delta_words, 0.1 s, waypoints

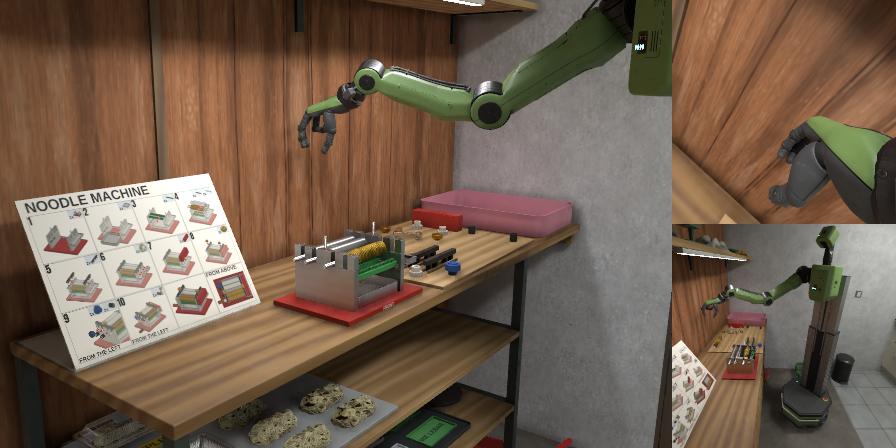R -52 167 1638, -18 97 14, -84 -23 49, 41, tips 15 19 125, 24 74 126, 6 75 126, -10 40 66. Base. Camera 469, 0 22 98, 100 0 0

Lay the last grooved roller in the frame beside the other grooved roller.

R right 1 away 1 tipaway 0 open 1t500500500i500500500r500500500 B500500476
